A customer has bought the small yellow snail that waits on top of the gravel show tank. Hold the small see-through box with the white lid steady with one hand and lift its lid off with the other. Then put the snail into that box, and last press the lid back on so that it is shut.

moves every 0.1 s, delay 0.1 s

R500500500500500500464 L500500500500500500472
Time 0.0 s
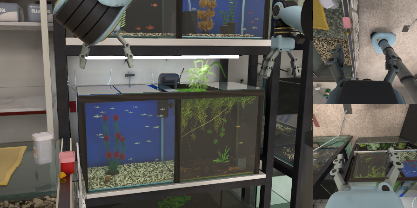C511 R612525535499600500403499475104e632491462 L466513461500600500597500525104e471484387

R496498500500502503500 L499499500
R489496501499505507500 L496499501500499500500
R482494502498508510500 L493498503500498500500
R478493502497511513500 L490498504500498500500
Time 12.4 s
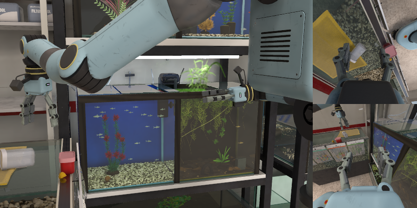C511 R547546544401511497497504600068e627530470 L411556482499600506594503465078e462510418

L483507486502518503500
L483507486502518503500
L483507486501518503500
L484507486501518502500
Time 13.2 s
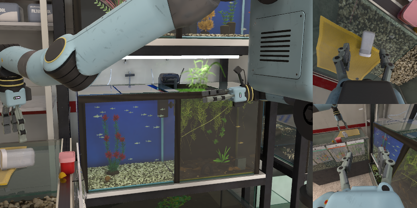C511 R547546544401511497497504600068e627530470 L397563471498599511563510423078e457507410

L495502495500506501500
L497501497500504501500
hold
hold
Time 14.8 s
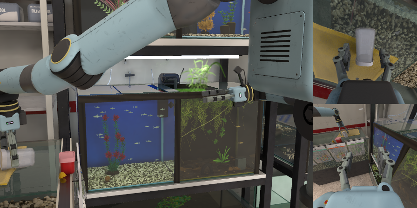C511 R547546544401511497497504600068e627530470 L395579469497599512554512416078e459507415

L500499500500500500460
L500499500500500500460
L501499500500500500460
L501500499500500500460
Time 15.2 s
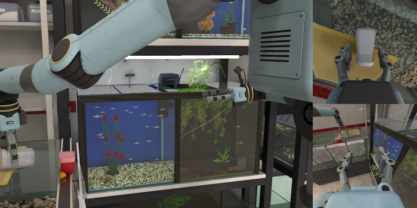C511 R547546544401511497497504600068e627530470 L394579469497599512554512416066e459507416

L500500499500500500470
hold
hold
hold
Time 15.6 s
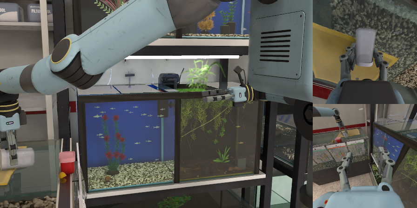C511 R547546544401511497497504600068e627530470 L394579469497599512554512416043e459507415

L501494500
L500484500
L501476501500501503500
L503472503498502508500
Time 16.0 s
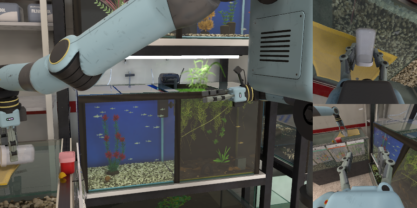C511 R547546544401511497497504600068e627530470 L394575469497599512553512416043e459508414

L506476505496504512500
L507484507495505515500
L507491508495506517500
L507495508495507518500
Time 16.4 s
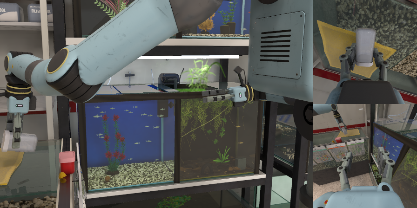C511 R547546544401511497497504600068e627530470 L397566472479597507546517413043e460513407

L507496508495506518500
L508498509495506518500
L508497509495506518500
L508497509495506518500
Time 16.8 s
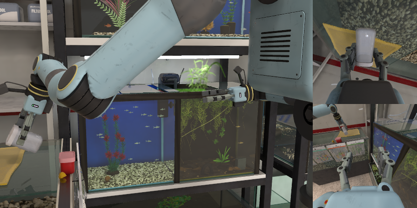C511 R547546544401511497497504600068e627530470 L400565475455589504533521408043e465521405

L507497508495506518500
L508498508494506518500
L508497509494506518500
L508497509495506518500
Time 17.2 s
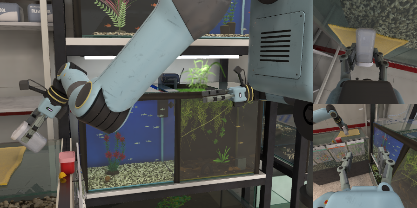C511 R547546544401512497497504600068e627530470 L403564479434575502519520404043e473528405

L508496509495506518500
L508496509495506518500
L509497509495506518500
L509497509495506519500
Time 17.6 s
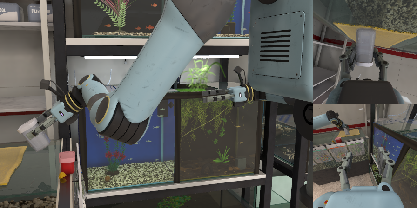C511 R547546544401512497497504600068e627530470 L406563483417556504506516401043e483535407

L509497509494506519500
L509497509494507518500
L508499509495506517500
L508501508496506517500
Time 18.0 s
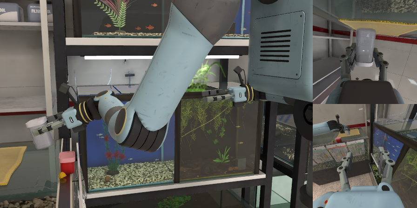C511 R547546544401512497497504600068e627530470 L410561487406533508494508401043e492540407

L507504507496505515500
L507508506496504512500
L505510505498503508500
L502512502499502504500
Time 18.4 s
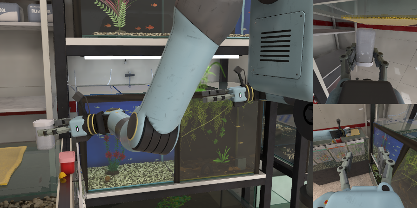C511 R547546544401512497497504600068e627530470 L413564490402514513487500401043e498542409

L500509500
L500505499
hold
hold
